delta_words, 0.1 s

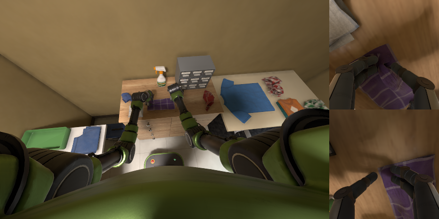R 68 827 544, 0 100 4, -5 4 -100, 25, tips 0 -22 145, 12 21 146, -12 21 146. L -121 824 499, 8 99 15, 46 -17 87, 26, tips 0 22 145, 12 -21 147, -12 -21 147. Base. Camera 1015, 0 89 46, 100 0 0

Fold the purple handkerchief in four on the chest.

R left 1 away 14 tipaway 7 open 1i500501500m500501500 L left 1 down 3 away 16 close 1t500499500i500499500m500500500 B500500500
